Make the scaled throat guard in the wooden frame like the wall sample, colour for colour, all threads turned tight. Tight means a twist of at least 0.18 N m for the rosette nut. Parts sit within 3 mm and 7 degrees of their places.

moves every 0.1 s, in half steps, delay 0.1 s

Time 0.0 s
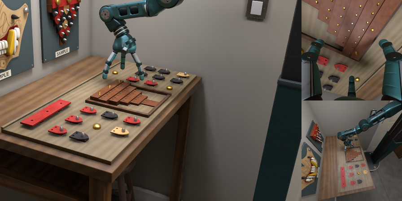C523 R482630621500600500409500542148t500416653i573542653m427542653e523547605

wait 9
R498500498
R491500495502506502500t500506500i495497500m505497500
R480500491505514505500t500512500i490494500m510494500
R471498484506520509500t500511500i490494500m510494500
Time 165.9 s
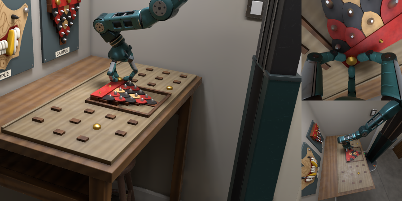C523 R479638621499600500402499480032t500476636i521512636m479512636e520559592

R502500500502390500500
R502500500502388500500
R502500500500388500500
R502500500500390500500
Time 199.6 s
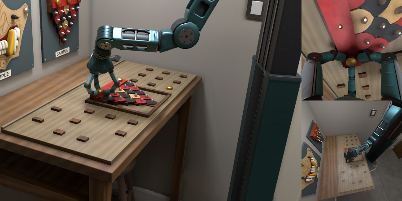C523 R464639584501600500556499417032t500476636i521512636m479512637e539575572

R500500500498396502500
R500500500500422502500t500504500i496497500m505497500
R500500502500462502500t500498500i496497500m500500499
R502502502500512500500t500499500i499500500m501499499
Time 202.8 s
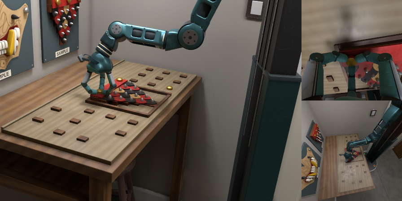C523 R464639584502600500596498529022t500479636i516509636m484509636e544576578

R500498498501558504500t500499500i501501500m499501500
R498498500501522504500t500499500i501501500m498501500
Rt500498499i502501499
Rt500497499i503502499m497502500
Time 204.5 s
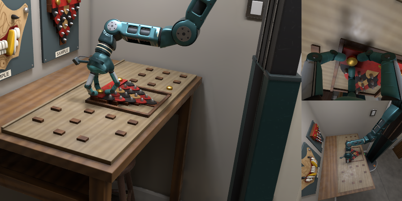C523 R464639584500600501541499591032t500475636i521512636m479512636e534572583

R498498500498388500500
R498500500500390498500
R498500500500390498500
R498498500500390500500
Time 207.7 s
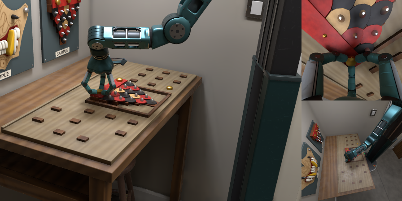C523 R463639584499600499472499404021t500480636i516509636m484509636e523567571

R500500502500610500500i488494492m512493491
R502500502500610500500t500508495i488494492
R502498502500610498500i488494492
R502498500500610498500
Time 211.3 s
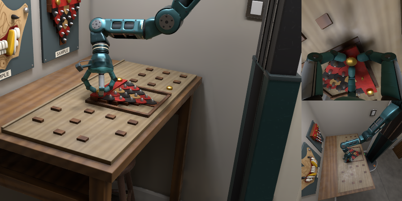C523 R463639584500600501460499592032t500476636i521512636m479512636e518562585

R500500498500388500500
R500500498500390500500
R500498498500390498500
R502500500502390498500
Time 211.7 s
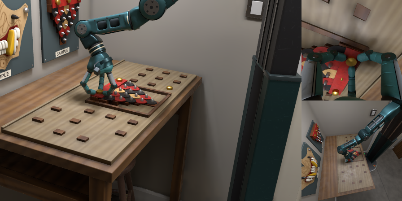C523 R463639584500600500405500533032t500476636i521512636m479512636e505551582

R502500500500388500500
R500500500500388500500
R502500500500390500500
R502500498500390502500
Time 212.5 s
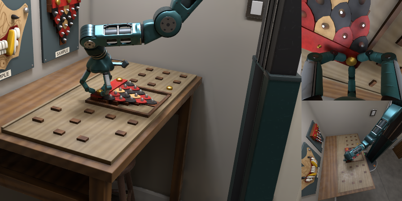C523 R463639584500600500477500403032t500476636i521512636m479512636e523567571

R502502500500390500500
R502500502500390500500
R502500502500388500500t500501500m501499500
R502500502500392502500t500505500i496498500m504497500
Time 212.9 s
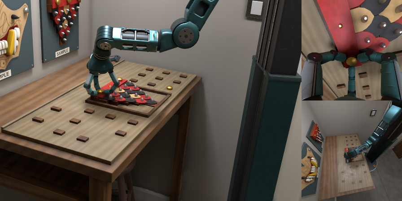C523 R463639584501600500556499417032t500476636i521512636m479512636e539574572

R500502500500398502500
R498500502500422502500t500504500m504497500
R500500502500462502500t500498500m504497500
R502500500500512500500t500500499i498499499m502499498
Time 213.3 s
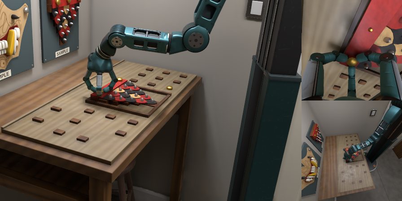C523 R463639584500600500591500460025t500479637i518511636m483510637e546577574

R502502500500562498500t500503497i494496496m506496495
R498502500500594500500t500505497
R498500500500606500500t500506497i494496496m507496496
R498498500500610500500t500506497i493496496m508496496
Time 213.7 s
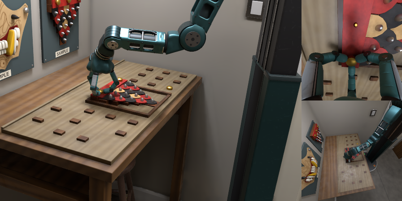C523 R464639584500600499552500415022t500480635i516509635m484509635e538574572

R498498500500612500500t500507497i492495495m509495495
R500500500500612500500t500507496i491495494m510494493
R500500500500610500500t500508495i490494493m511493492
R500500500500610498500
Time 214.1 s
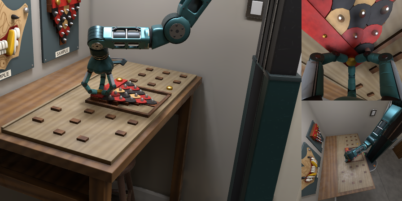C523 R463639584499600500472499404021t500480636i516509635m484509636e523567571

R500498500500610498500
R500498500500612500500
R500498500500612500500
R500498500500610500500
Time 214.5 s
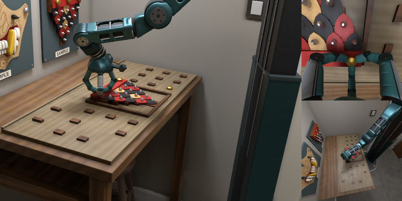C523 R463639584499600500410499457021t500480635i516509635m484509636e509555575

R500498500500610500500
R500498502500610500500
R500498502500610500500
R500498500498610500500
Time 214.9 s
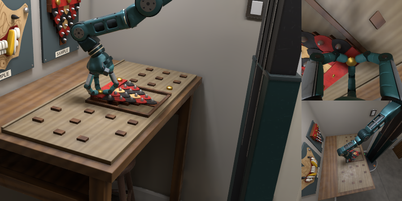C523 R463639584500600501407500537021t500480635i516509635m484509636e505552582

R502498500498612500500
R502500500500612500500
R502498500500610500500
R500498500500610502500
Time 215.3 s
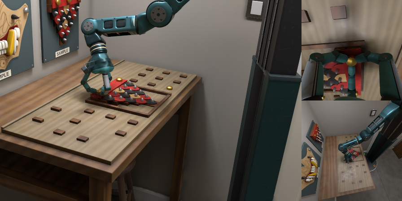C523 R463639584501600501464500593021t500480636i516509635m484509636e518563585

R500498500500612502500t500508495m510493493
R502498500498610500500
R502498500498610500500
R502498500500612500500
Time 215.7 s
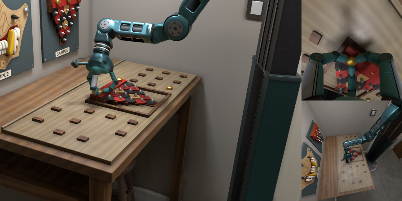C523 R463639584501600500545500589021t500480636i516509635m484509636e534572583

R502498500502612500500
R502498500502608502500t500505497i493496496m506496496
R502498500500602502500t500501499i499499499m501499499
R500500500500592502500t500499500i501500500m499500500
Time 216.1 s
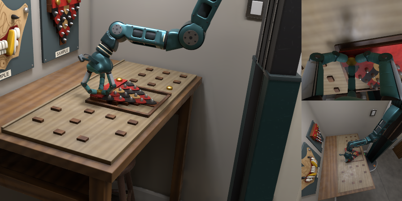C523 R463639584501600499596500529022t500480636i516509635m484509636e545576578

R498498498502556502500t500499500i501501500m499501500
R500498498502520502500t500498500i502501500m499501500
R500500500500504500500t500497499i502501499m498501499
Ri502501499
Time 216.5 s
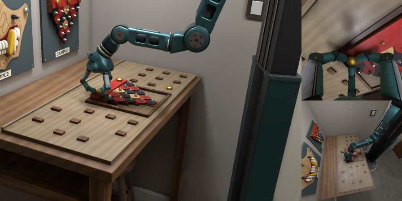C523 R463638584499600500600501504027t500477636i519511636m482510636e547577576

R502502500500492498500t500499500
R502502500500460498500m498501500
R502500500500424500500t500500501i501500501m498501501
R500500502500402500500
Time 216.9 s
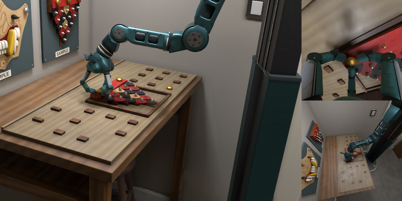C523 R464639584500600500595500532030t500476636i520512635m480512636e545576578

R498500502500392500500
R498500500500388500500
R498500500500388500500
R498500500500390500500
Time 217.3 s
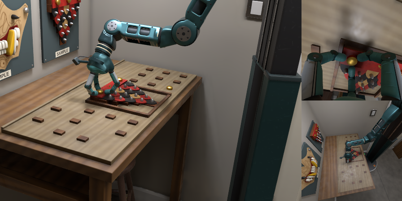C523 R464639584500600501541499591031t500476636i521512636m479512636e534572583

R498500500500390500500
R498498500500388500500t500499500
R500498500500388498500
R500500500500390498500
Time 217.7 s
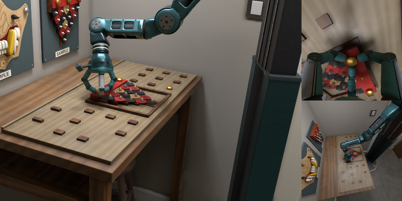C523 R463639584500600501460499592031t500476636i521512636m479512636e518562585

R500500498500390500500
R500498498500390500500
R500498498500390498500
R500500500500390498500
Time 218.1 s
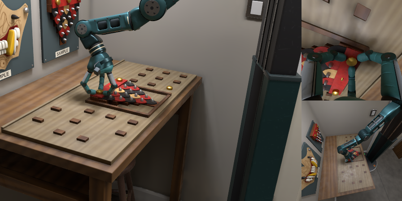C523 R463639584500600500405500533032t500475636i521512636m479512636e505551582

R500502500500388500500
R502500500502388500500
R502500498502390500500
R502500498500390500500
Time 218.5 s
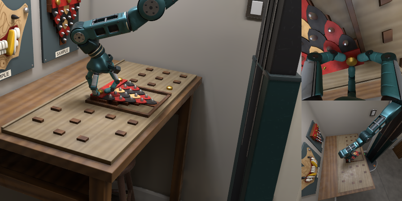C523 R463639584500600500412500452032t500475636i521512636m479512636e509555574

R502500500500390500500
R502500500500390502500
R502500500500388502500
R502500500502390500500
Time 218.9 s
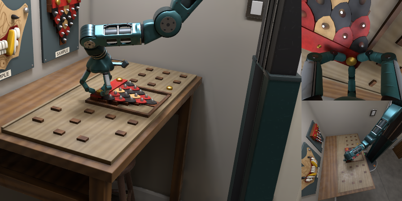C523 R463639584500600499477499403032t500475636i521512636m479512636e524567571

R502500500502390500500
R502502500500390500500
R502502502500390500500t500501500m501500500
R500500502500392502500t500505500i496498500m504498500
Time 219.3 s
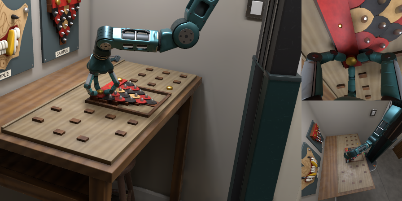C523 R463639584501600500556499417032t500475636i521512636m479512636e539575572

R500500500498396502500
R500500502500422502500t500504500m504498500
R500500502500462502500t500499500i500500501m504498500
R500500500500512500500t500498500m502499500
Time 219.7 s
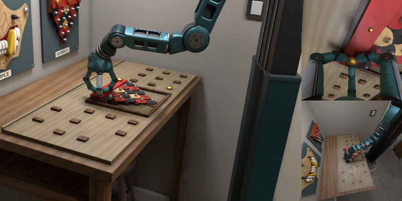C523 R463639584499600500592500460024t500479637i518510636m483510637e546577574

R502502500500562498500t500504497i493496496m506496496
R500502500500594498500t500509494i488493491m511493491
R498500500500606500500t500513492i485491488m515491488
R498498502502610500500t500513492i485491488m516491487
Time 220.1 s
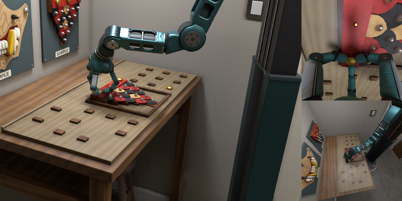C523 R463639584500600499553499415022t500479635i516509635m485509636e538574572

R500498502502612500500t500514492i484491488
R500498502500612500500
R500498500500610500500m517490487
R500500500500612500500m517490486
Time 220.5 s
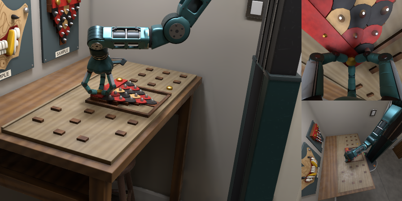C523 R463639584500600500473500404021t500480636i516509635m484509636e523567571

R500500500500612500500
R500498500500610500500
R502498500500610500500
R502498502500612500500
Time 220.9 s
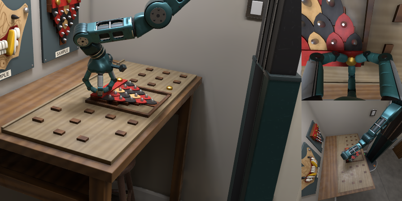C523 R463639584499600500410500455021t500480636i516509635m484509636e509556575

R502498502500612500500
R502498502500610500500
R502498502498612500500
R502500502498612500500
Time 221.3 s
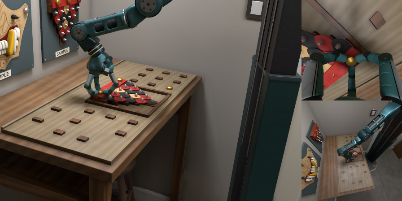C523 R463639584500600501407500536021t500480636i516509636m484509636e506552582

R500500500500612500500
R500500500500612502500
R500502500500612502500
R502502500500612502500
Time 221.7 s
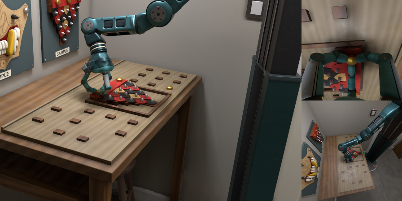C523 R463638584501600501463500593021t500481636i516509636m484509636e518562585

R502504500500614502500
R500504500500614502500
R502504500500612502500
R502504500500614502500
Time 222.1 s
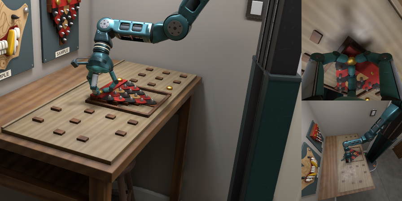C523 R463638584501600500544500590021t500481636i517510636m484509636e534572583

R502504500500614502500i483492487
R502504500502612502500i482491487
R502504500502606502500i482491487
R500506500502594502500i482491487
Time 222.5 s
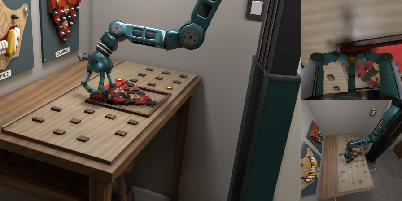C523 R463638584501600499595500530021t500481635i517510636m485509635e544576578

R500506500502558502500i482491487
R500506502502522502500i482491487
R500506502i482492488
Ri482492487
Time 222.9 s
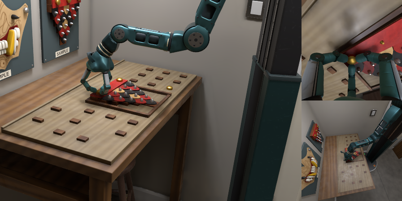C523 R463638584500600499600500505021t500481636i517510636m485509635e546577576

Rt500509494i486493491m513493491
R500504502t500503498i495498497m505497497
R500502502t500499500i500500501m499500500
Rt500498500i501501500
R500502502502494500500t500498500i502501500m498501500
R502502502502460500500t500497500i503502500m497502500
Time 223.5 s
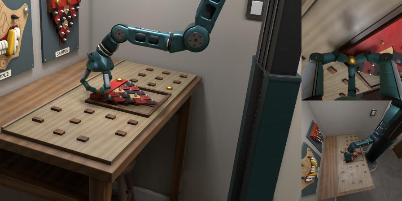C523 R463638584500600499600500506023t500479635i518510636m484509635e546577576

R500502502502424500500t500496500i503502500m496502500
R498502502500402502500
R498500500500394502500
R498498500500390502500m498501501
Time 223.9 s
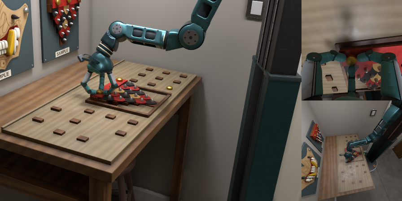C523 R464639584500600500575499566031t500475635i521512636m481511635e541575580

R498500500500388500500t500500501
R498500500500388500500
R498500500500388500500
R498500500500390498500
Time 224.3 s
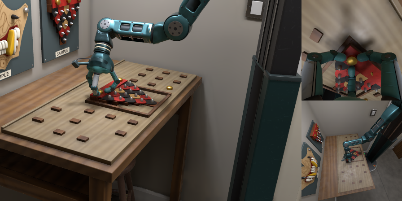C523 R463639584499600501500499600032t500475636i521512636m479512636e526568585

R498500500500390498500t500501500m501500500
R500500500500390498500t500505500i496498500m504498500
R500500498500390500500t500505500
R500500498500422500500t500504500m504498500
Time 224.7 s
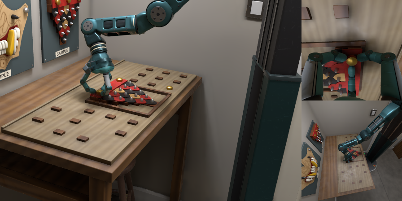C523 R463639584500600500427499568026t500479636i519511636m482510636e511557584

R502500498500468498500t500499500i501500500m504498500
R500500500500526500500t500502498i496497497m505497497
R500500500500578500500t500507495i490494493m510494493
R502500500500604500500t500509494i487492491m512493490
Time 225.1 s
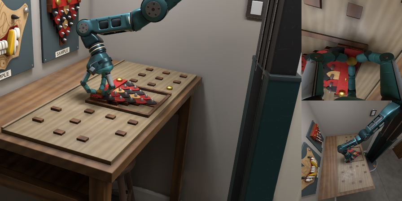C523 R463639584500600500436500577022t500480635i517510635m484509636e512558585

R502500500500610500500t500510494i487493492m512493491
R502502500500612500500t500510494i486492491m514492490
R502504500500612500500t500512492i484491488m515491488
R502504500500612502500
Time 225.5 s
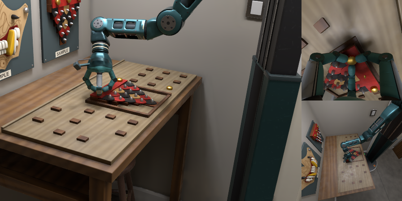C523 R463638584501600500512499599022t500481635i517510635m484509635e527569584

R502506500500614502500m516491488
R502508500500614500500
R502508500500612500500
R502508502500608502500
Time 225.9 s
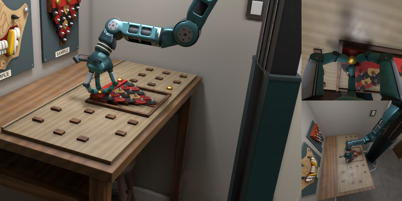C523 R463638584501600499582500557021t500481635i517510635m484509635e541575580

R502508502502602502500
R500506500502582500500
R500506500502544500500
hold
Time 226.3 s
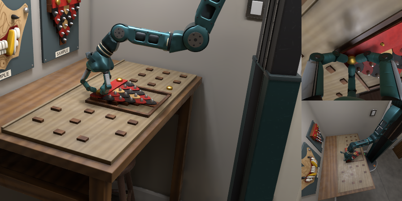C523 R463638584500600499600500505021t500481635i517510635m484509635e546577576

hold
R502504502t500509495i487492491m513492491
R502502502t500504498i494497497m505497497
Rt500499500i501500500m499500500
R502500502
